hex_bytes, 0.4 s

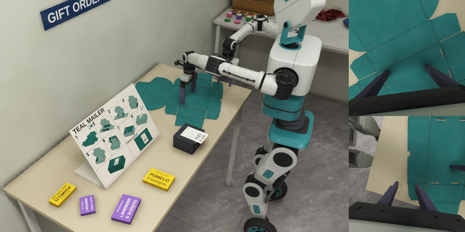R 306 1086 1715, -1 100 0, -95 -1 32, 60. L 85 1120 1624, -1 100 0, 47 0 88, 128. Base. Camera 1135, 0 62 79, 100 0 0

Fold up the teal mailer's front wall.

3D790090E86D80B67F887800800800800800800000800800800
